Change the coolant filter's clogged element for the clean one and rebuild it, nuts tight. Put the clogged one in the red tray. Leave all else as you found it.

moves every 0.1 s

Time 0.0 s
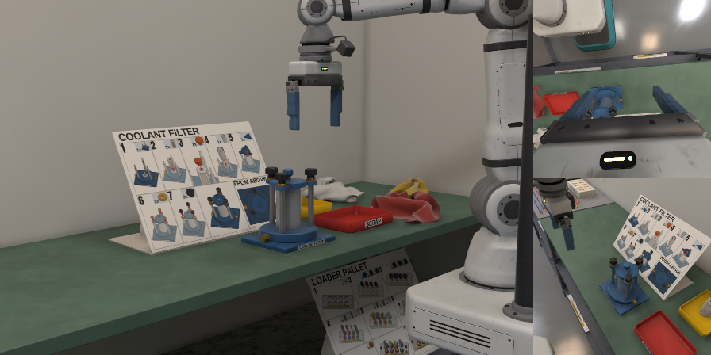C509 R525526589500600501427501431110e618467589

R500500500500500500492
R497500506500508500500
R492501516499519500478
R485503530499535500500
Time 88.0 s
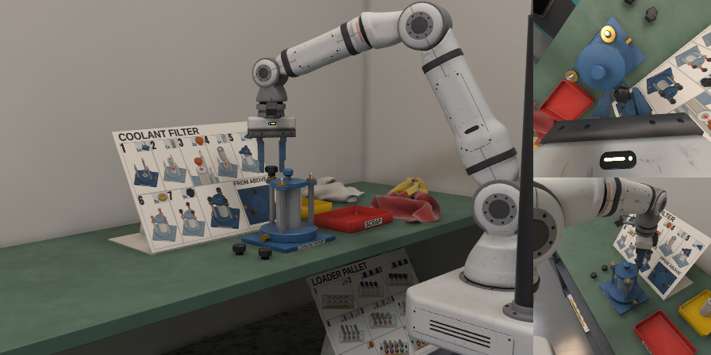C509 R502557648500600500400500501036e583477608

R500500499500561500500
R500500500499561500500
R500499500500562500500
R500499500500558499500
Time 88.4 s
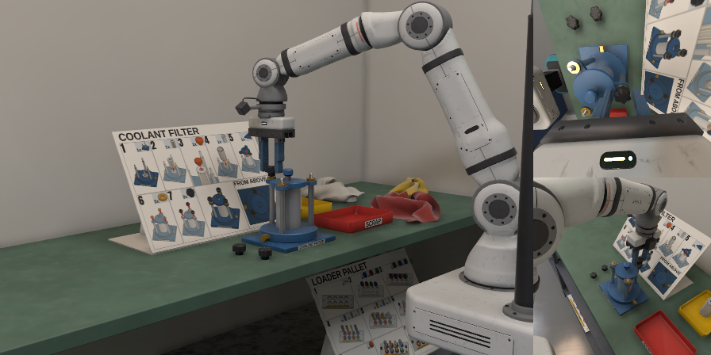C509 R502557648500600500436500577036e583476608

R500500500500537500500
R500500500500515500500
hold
hold
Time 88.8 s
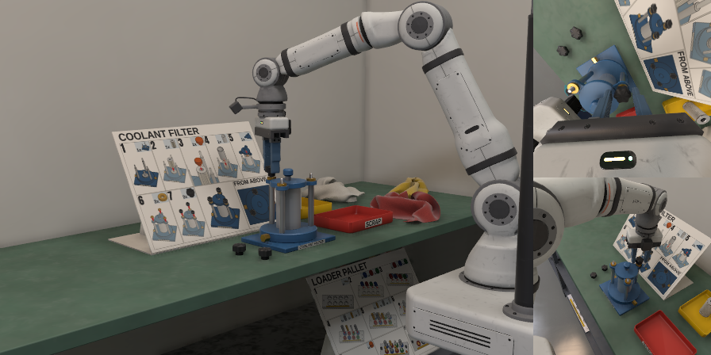C509 R502557648500600500465500594036e583476608

R500500500500499500484
R500500500500495500500
R500500500500475500500
R500500499500453500500
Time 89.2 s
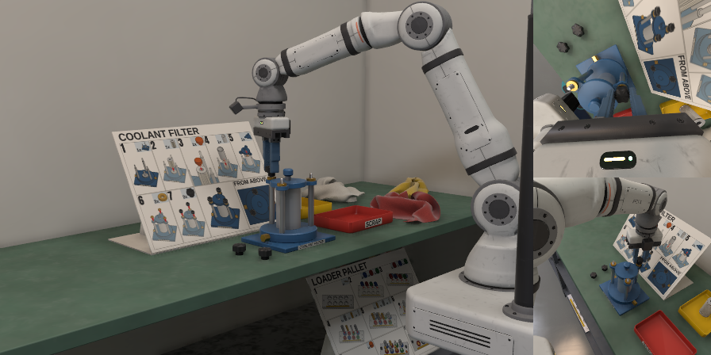C509 R502557649500600500453500588025e583477608

R501500499500441501500
R501500499500439501500
R500500499500438500500
R500500499500438500500
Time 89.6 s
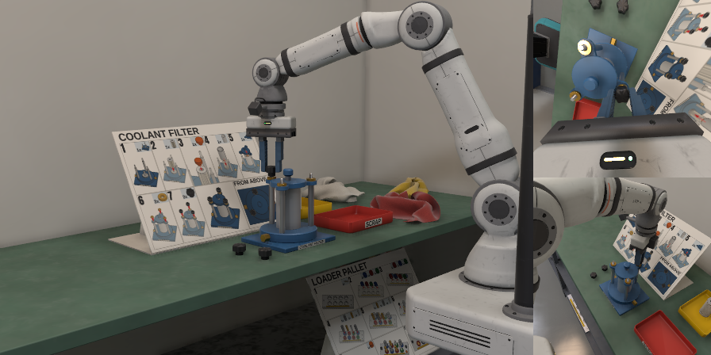C509 R502557649500600500403500523025e583477608

R500500499500438501500
R500500499500438501500
R500500499500438501500
R500500499500438501500
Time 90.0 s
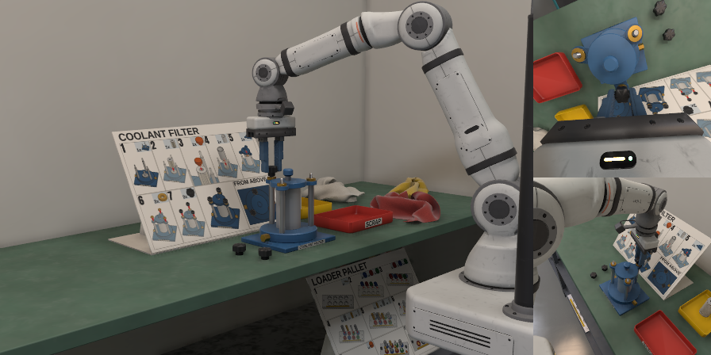C509 R502557649500600500420500440025e583477608

R500500499500438501500
R500500499500438501500
R500500499500438500500
R500500499500439500500
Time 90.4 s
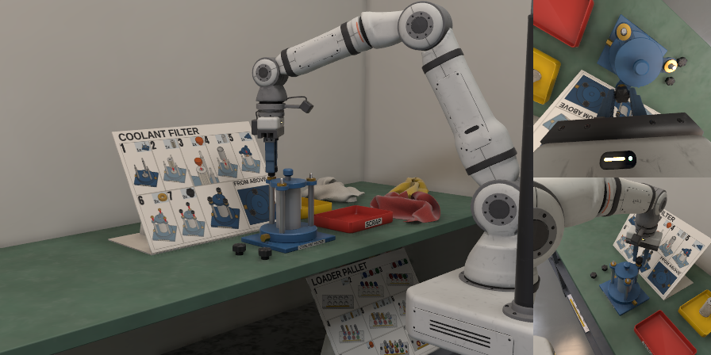C509 R502557649500600501495501400025e583477608

R500500499499439501500
R500500499499438501500
R500500499500438501500
R500500499500438501500
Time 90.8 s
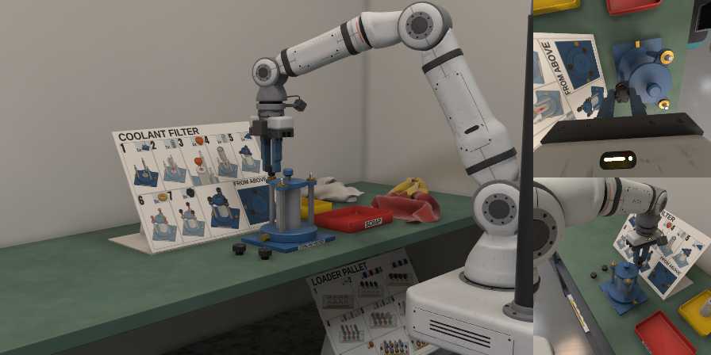C509 R502557649500600500573500431025e583477608

R500500499500438501500
R500500499500438501500
R500500499500438501500
R500500499500438501500
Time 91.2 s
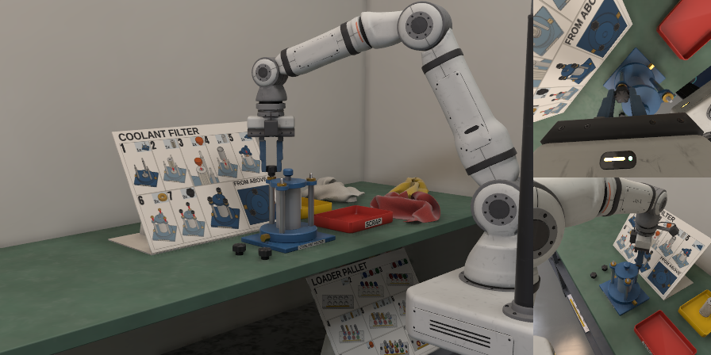C509 R502557649500600501599499511025e583477608

R500500499499438501500
R500500499499443501500
R500500499499463501500
R500500499499485501500
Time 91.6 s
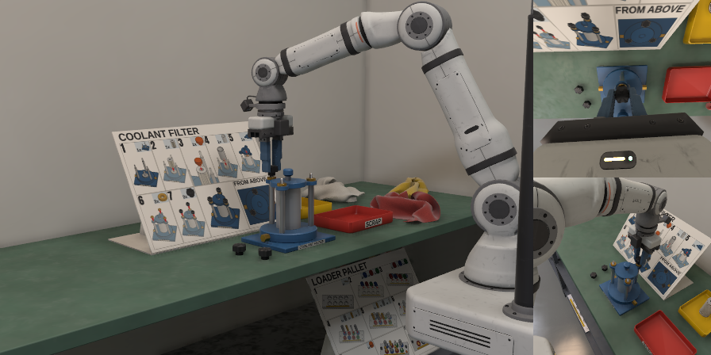C509 R502557649501600501565499576025e583477608

R500500499499497501500
hold
hold
R500500499500501500511
R500500499500505500500
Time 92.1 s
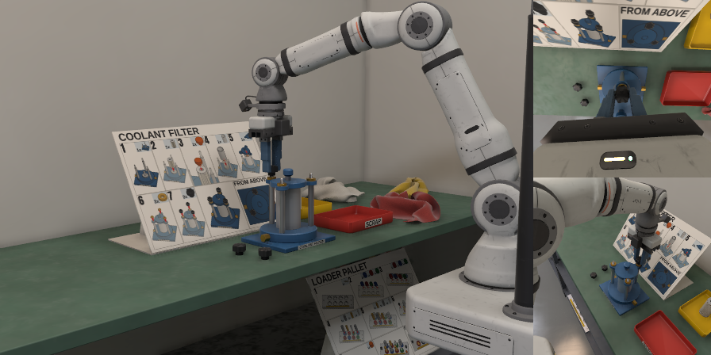C509 R502557649500600501563499577025e583477608

R501500499499525500500
R501500500499547500500
R500500501500560500500
R500500500500562500500
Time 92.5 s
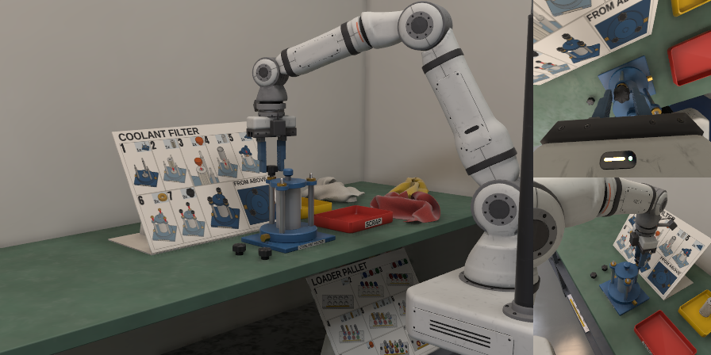C509 R502557648500600500594500533036e583477608

R500499500500562500500
R500499500500562499500
R500500500500562499500
R500500500500561499500
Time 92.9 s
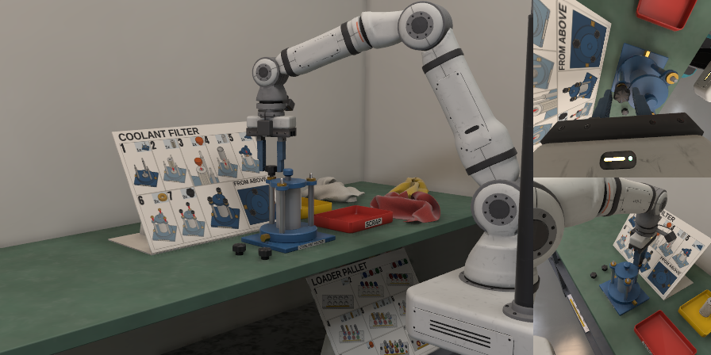C509 R502557648500600500586500449036e583477608

R501499500500561500500
R500500500500562500500
R500500500500562499500
R500500500499562499500
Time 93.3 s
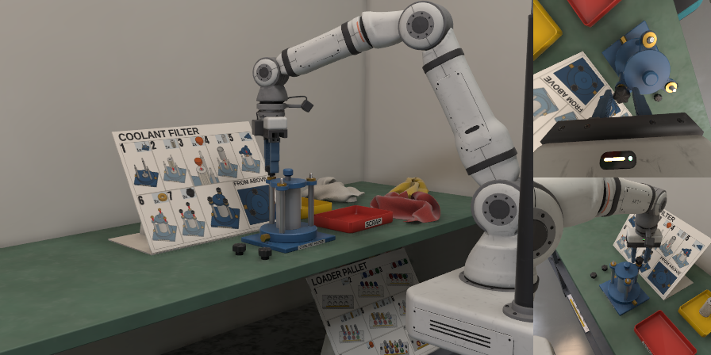C509 R502557648500600500517500401036e583476608

R500500500500562500500
R500500500500562500500
R500499499500561499500
R500500500499561499500
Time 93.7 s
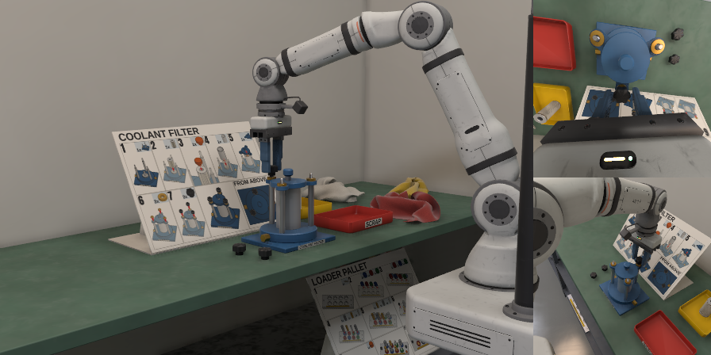C509 R502557648500600500435500424036e583476608

R500500500500562500500
R500500500500562500500
R500499500500562500500
R500500500500562499500
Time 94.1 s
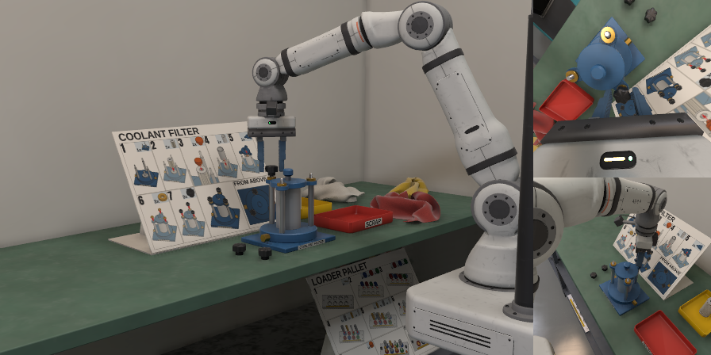C509 R502557648500600500400500501036e583476608

R500500500500561499500
R500500499500561500500
R500500500500562500500
R501500500500558500500
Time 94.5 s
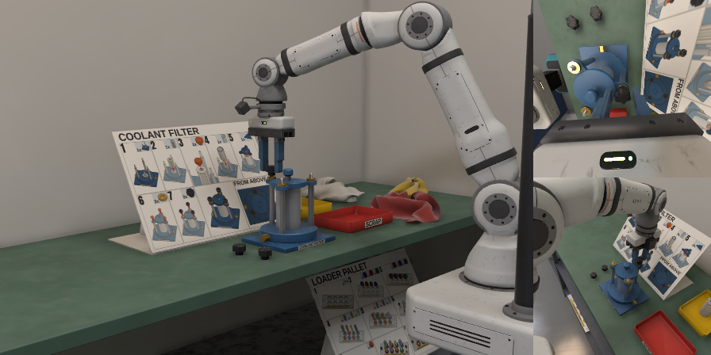C509 R502557648500600500436500577036e583477608

R500500500500538500500
hold
R500499500
hold
R501500500500500500481
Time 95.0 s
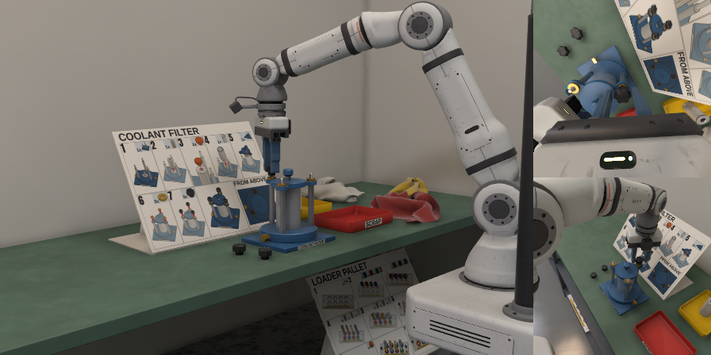C509 R502557648500600500465500594036e583476608

hold
R500500500500495500500
R500499500500475500500
R500499500500453500500
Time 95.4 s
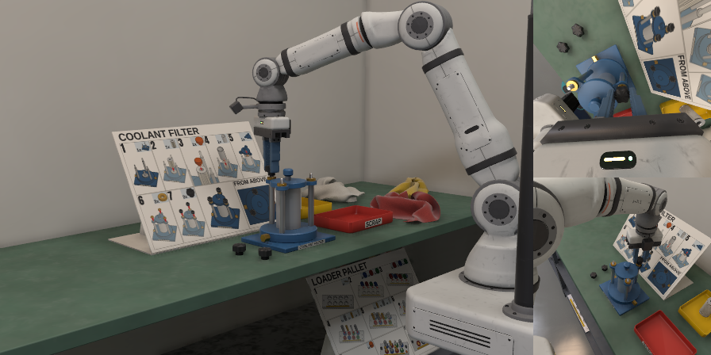C509 R502557649500600500453500588025e583476608

R500499499500441500500
R500499499500438500500
R500499499500438501491
R500499499500438501500
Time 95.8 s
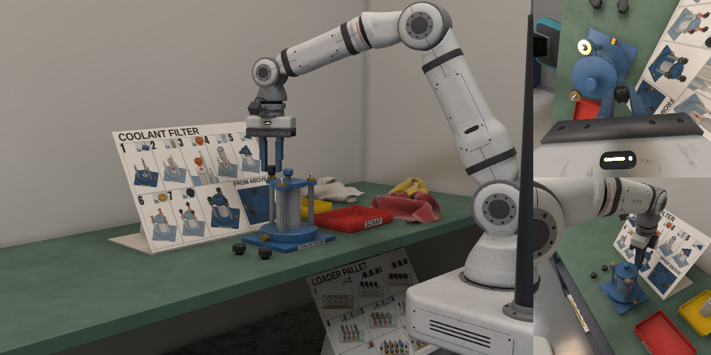C509 R502557649500600500403500523025e583477608

R500499499500438501500
R500499499500438501500
R500499499500438501500
R501499499499438501500
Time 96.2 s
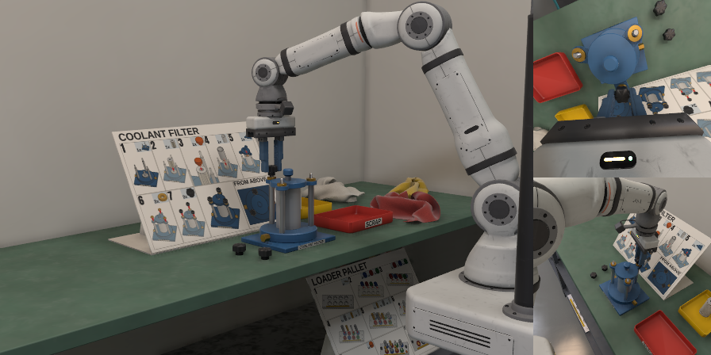C509 R502557649500600501420501440025e583477608

R501499499499438501500
R501499499499438501500
R501499499499438501500
R501499499499439501500
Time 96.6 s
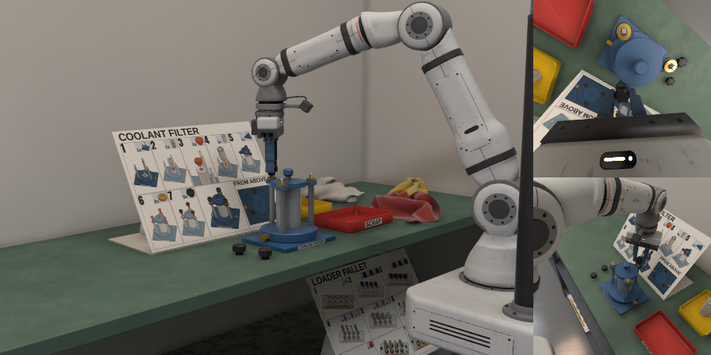C509 R502557649500600501495501400025e583477608

R501499499499439501500
R501499499499438501500
R501499499499438501500
R501499499499438501500
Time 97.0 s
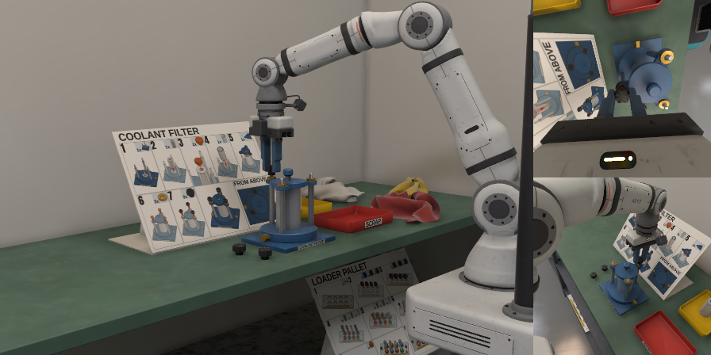C509 R502557648500600501573500431025e583476608

R501499499499438500500
R501499499499438500500
R501499499499439501500
R500498499499439500500
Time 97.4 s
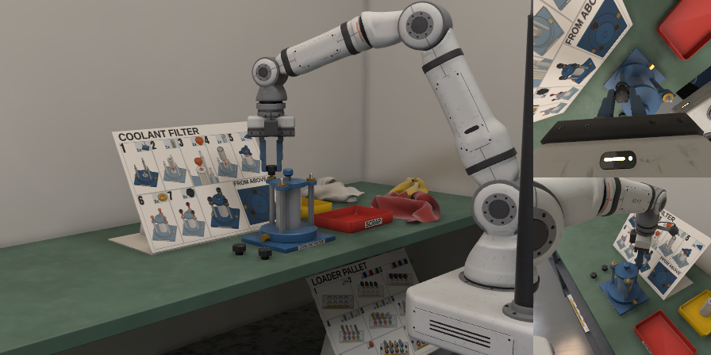C509 R502557648500600501599500511025e583476608

R500497499499438500500
R500497499499442501500
R500497499499462501500
hold
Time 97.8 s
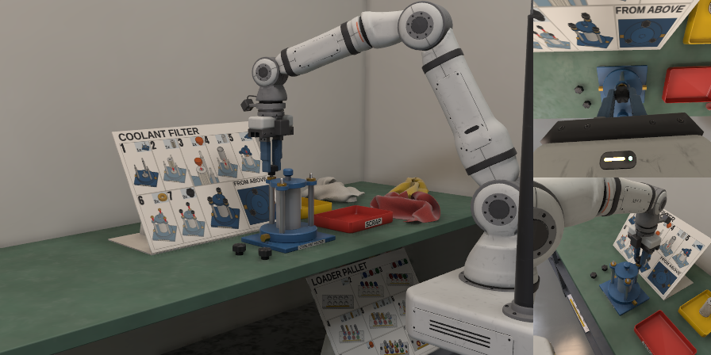C509 R502557648500600501565499576025e583476608

R500497499499497500500
hold
hold
R500498499499501500511
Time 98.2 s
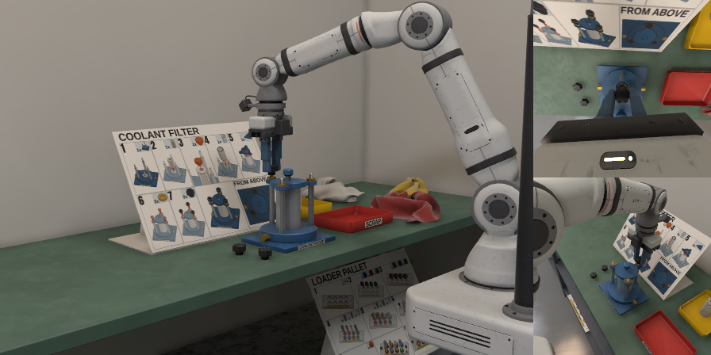C509 R502557648500600500563499578025e583476608

R500499499499505500500
R500499499500524500500
R501500500500545500500
R501501500500557500500
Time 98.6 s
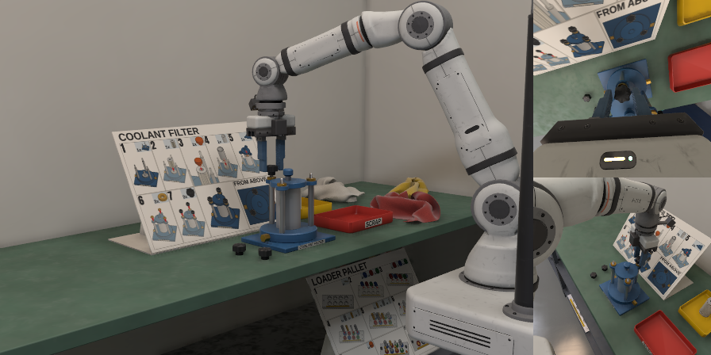C509 R502557648500600501589500545036e583476608

R500501500499559500500
R500500500499559499500
R500500500500559499500
R500500500500559499500
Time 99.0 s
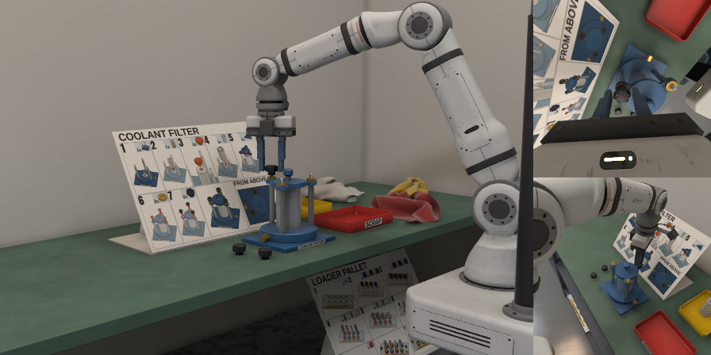C509 R502557648500600500593500464036e583477608

R500499500500559500500
R501499500500560500500
R501500500500556499500
R500500500500536499500
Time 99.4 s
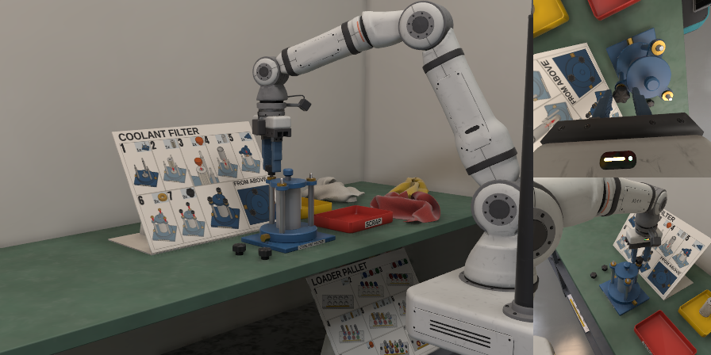C509 R503557648500600500540500408036e583476608

R499500500500514500500
R500500500
hold
hold
hold
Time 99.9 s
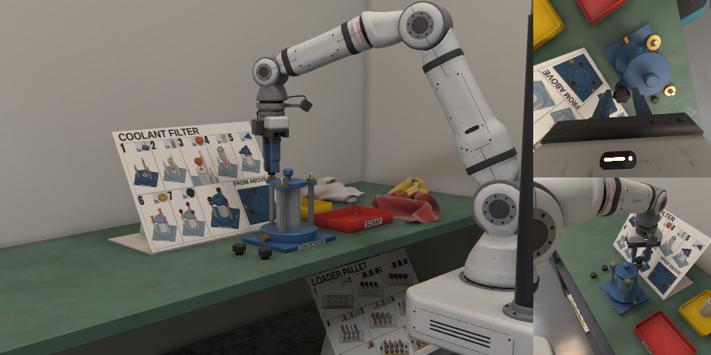C509 R502557648500600500535500406036e583476608

R500499500500500500481
R500499500500495500500
R500500500500475500500
R500500500500454500500
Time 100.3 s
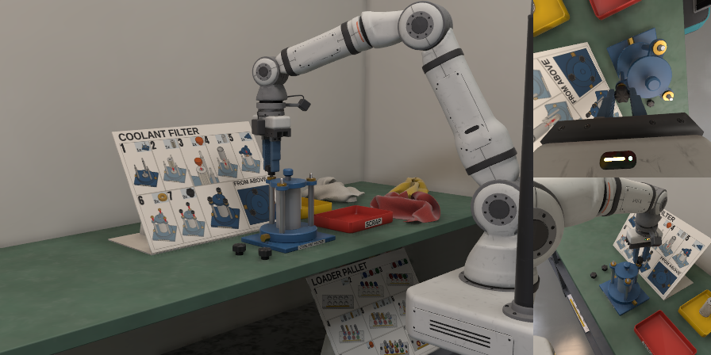C509 R502557648500600500555500417025e583476608

R501500499500442500500
R501499499500439500500
R500498500500439501491
R500498500500443501500
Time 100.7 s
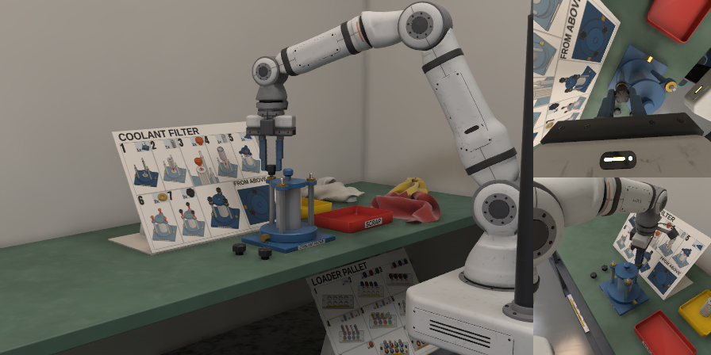C509 R502556648500600500599500486025e583476608

R500498500500463501500
R500499500500485500500
hold
hold
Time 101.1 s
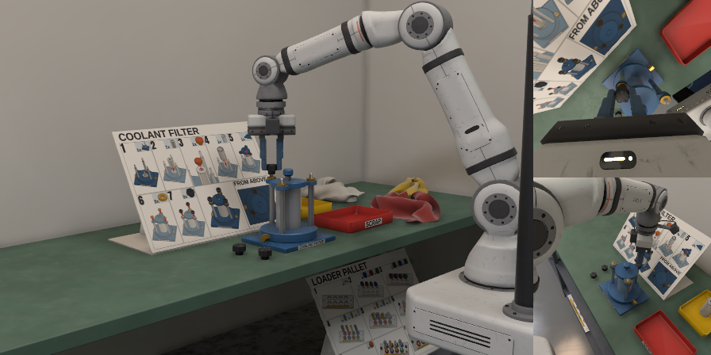C509 R502556648500600500600500509025e583476608

R500492500500500500500
R500485499
R498481497500502500500
R494484492500507500500
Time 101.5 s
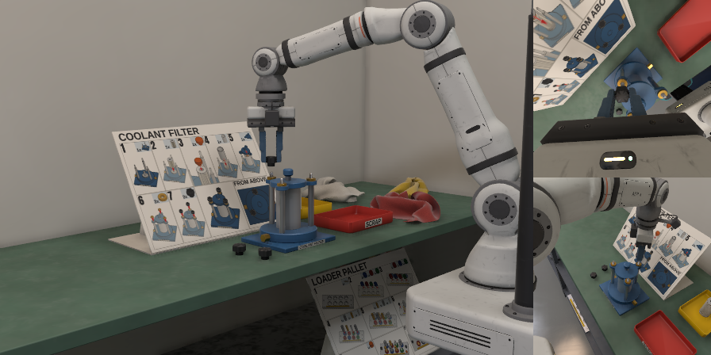C509 R502550648500600500600500507025e584476607

R484490480500516500500
R474495466500525500500
R465498454500533499500
R461500449500537499500
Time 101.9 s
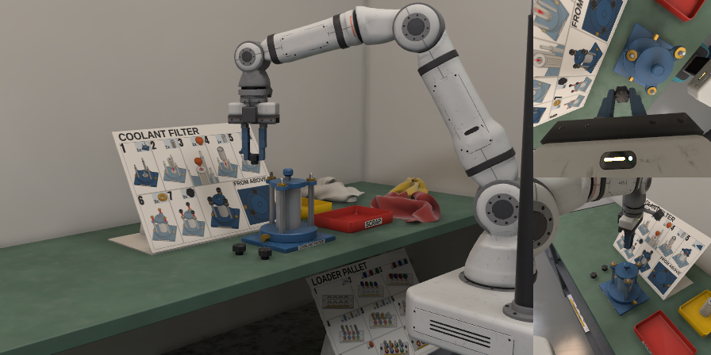C509 R491548633500600501595500469025e579478604

R460505447499538500500
R462512448499539500500
R466525454500539500500
R470539460500539500500
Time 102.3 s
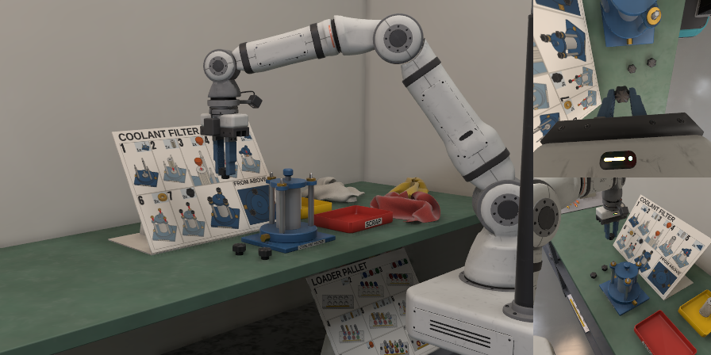C509 R475555613501600501566500425025e567483599

R478552470500539500500
R484559478499539500500
R491563487500538501500
R494561492500537501500
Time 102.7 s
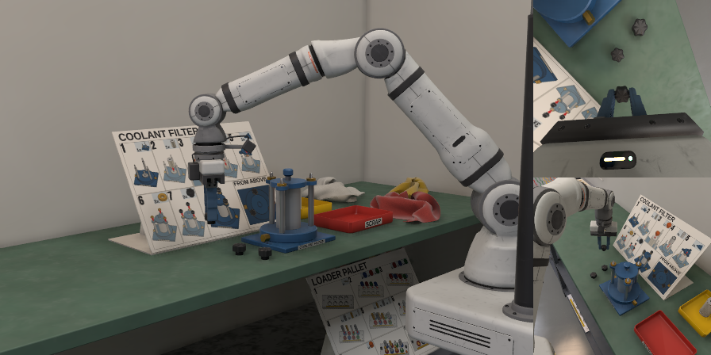C509 R469580605500600500517500402025e557490596

R498551496500531500500
R499539498500523500500
R500525500500512500500
R501514500
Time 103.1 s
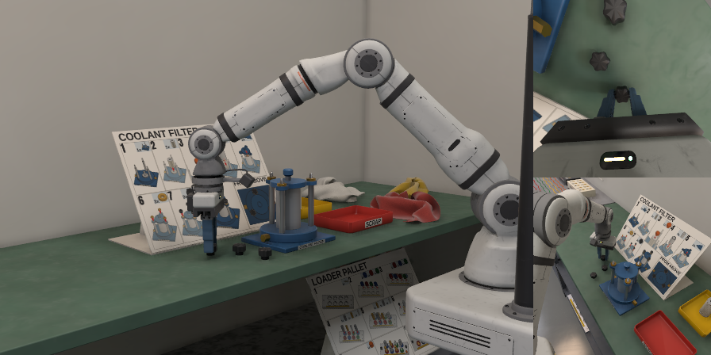C509 R468594604500600500490500401025e552495596

R501507501
hold
hold
R500500500500500500513
hold
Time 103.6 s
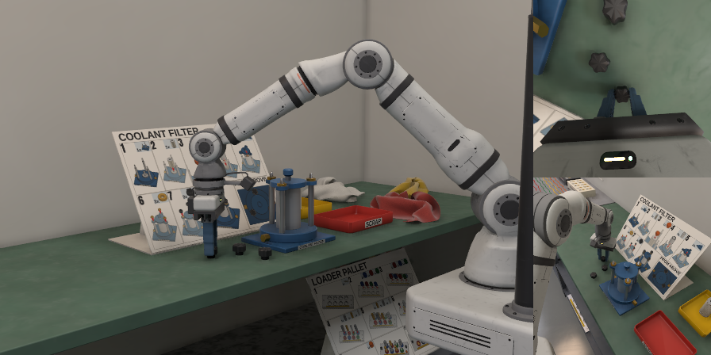C509 R468595604500600500490500401025e551496596

hold
hold
R500500500
hold
R500496500
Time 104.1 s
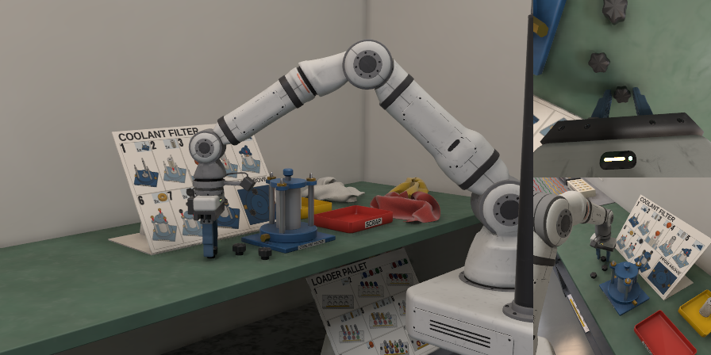C509 R468595604500600500490500401038e551496596

R500488500
R500478500500505500500
R501470500500513500500
R502459501500524500500
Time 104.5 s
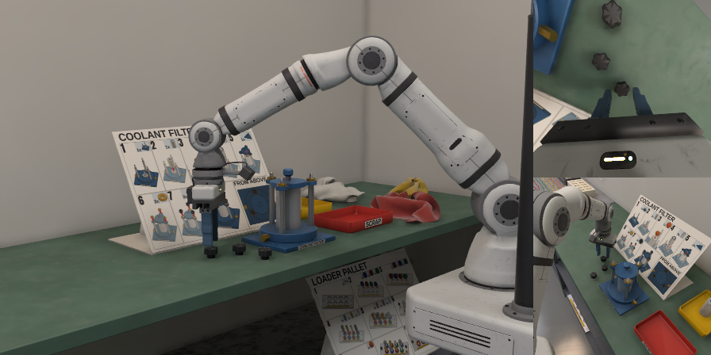C509 R468588604500600500482500402038e554493596

R504448502500534500500
R508441505500540500497
R514440508500542499500
R523445512500543499500
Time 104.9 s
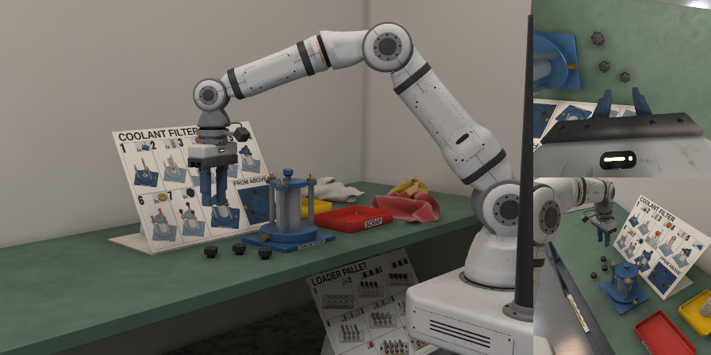C509 R472565606500600500435500424035e562486596

R533453518500543499500
R543467523500543499500
R550481527500543500500
R553494527500542500500
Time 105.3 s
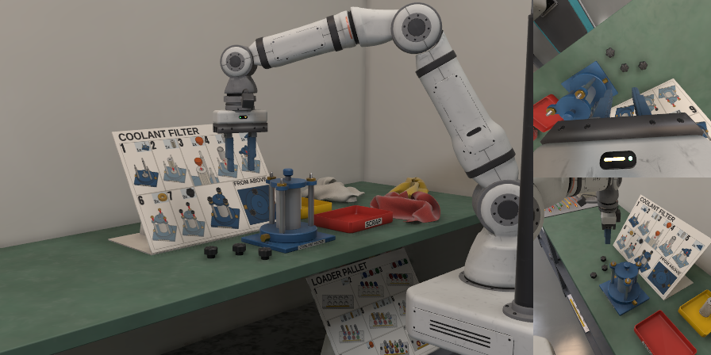C509 R488551615500600500403500475035e578477597

R553499527500540499500
R544503523500534499500
R531506517500525499500
R517507509500515499500
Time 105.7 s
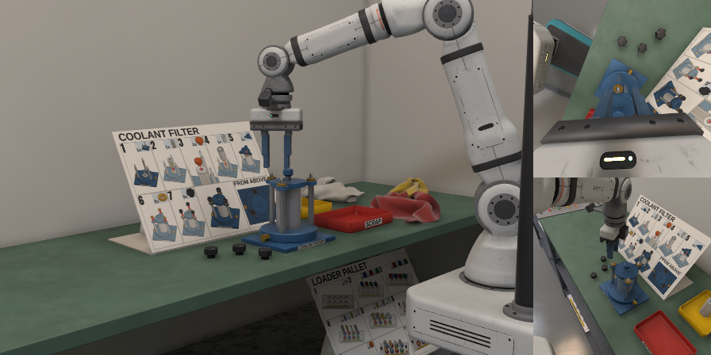C509 R506551624499600500403499523035e593471598

R507504503
hold
hold
R500510500501500500497
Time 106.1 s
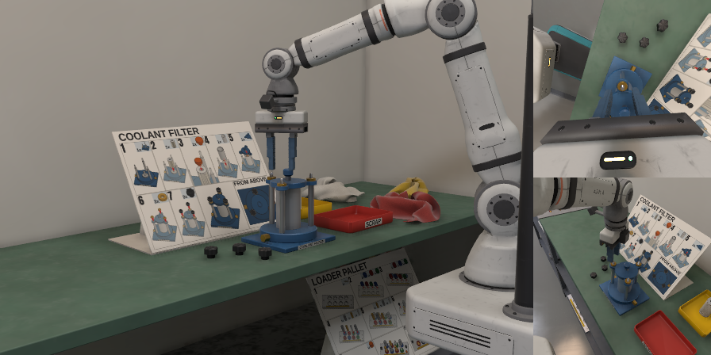C509 R508553625500600500404500528035e594471598

R500520501
R500522500
R500516500
R500509500
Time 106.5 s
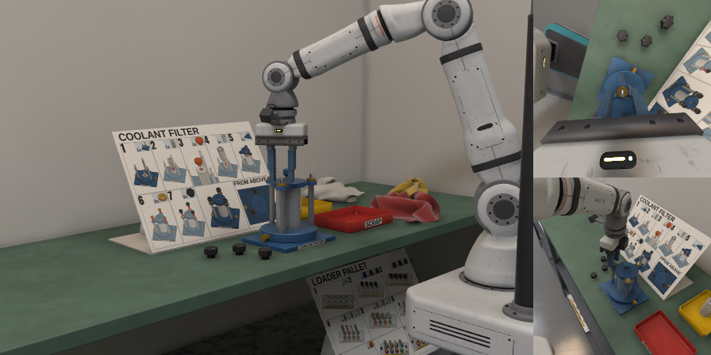C509 R508560625500600500404500528032e592472598

hold
R500501500
R500500500500500500483
hold
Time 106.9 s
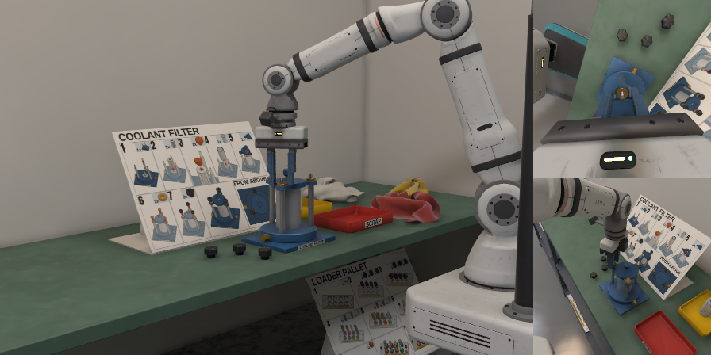C509 R508561625500600500404500528032e591472598

hold
hold
hold
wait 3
R500492500
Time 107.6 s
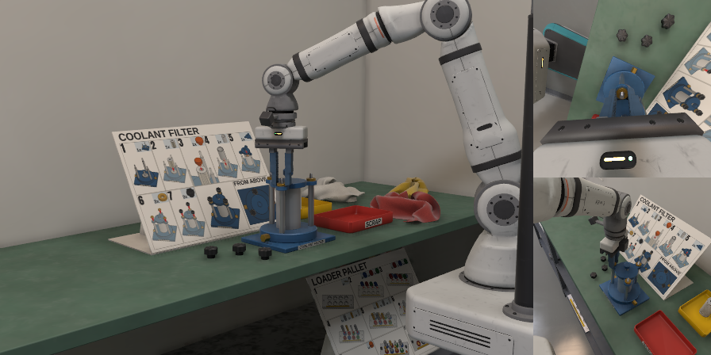C509 R508561625500600500404500528019e591472598

R500484500
R500479500
R499479498500499500500
R493482492500491500500
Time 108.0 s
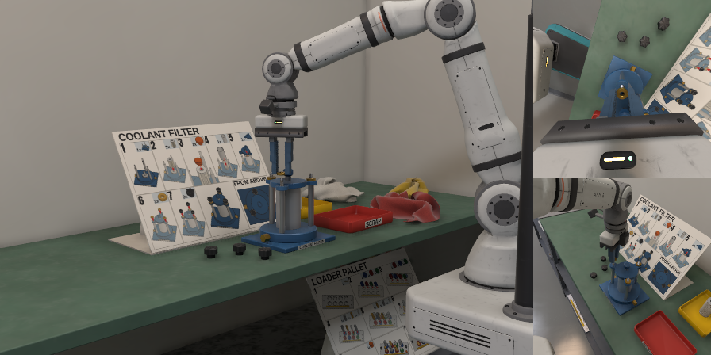C509 R508554625500600501404500528019e593471598

R485486483500482500500
R475492470500471500500
R466498460499463500500
R463507455499458500500
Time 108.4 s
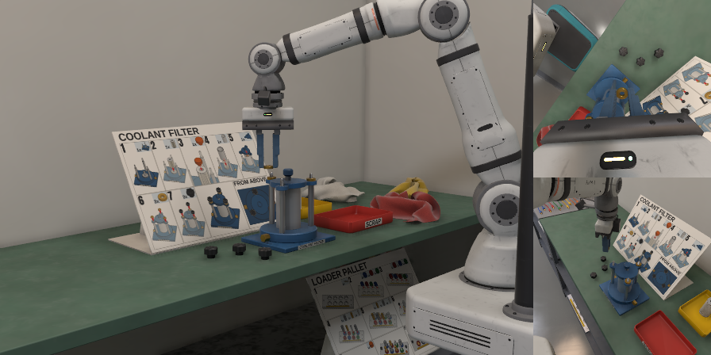C509 R498550614500600501400500491019e588473596

R463517457499457500500
R470532464500456501500
R477546472500456501500
R485556481499456501500
